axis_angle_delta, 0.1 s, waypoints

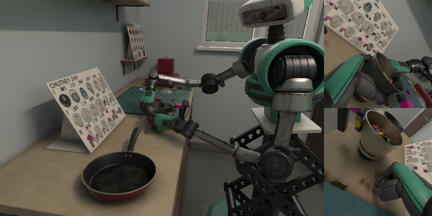R 582 -145 818, 0 0 -100, 3 100 0, 0, tips 15 38 124, 16 56 126, 6 44 74, -10 40 66, -21 39 59. L 505 -40 875, 23 -97 -8, -97 -23 0, 96, tips 12 8 124, 21 -112 120, 3 -107 125, -13 -103 122, -28 -101 104. Base. Camera 342 967 1244, 15 -94 -32, -99 -17 3

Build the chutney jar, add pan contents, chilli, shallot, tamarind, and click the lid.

right position: -0.1 0.0 0.0; rotation: 0.06 -0.10 -0.99 0.5; thumb: 0.0 -0.1 0.0; index: 0.0 0.0 0.0; middle: 0.0 0.0 0.0; ring: 0.0 0.0 0.0; little: 0.0 0.0 0.0
left position: 0.0 -0.1 0.1; rotation: 0.05 -0.06 1.00 0.5; gripper: 8.7; thumb: 0.3 -3.4 0.3; index: 0.0 1.8 0.5; middle: 0.1 1.6 0.0; ring: 0.1 0.5 0.1; little: 0.0 0.0 0.0
base: 0.0 0.0 0.0
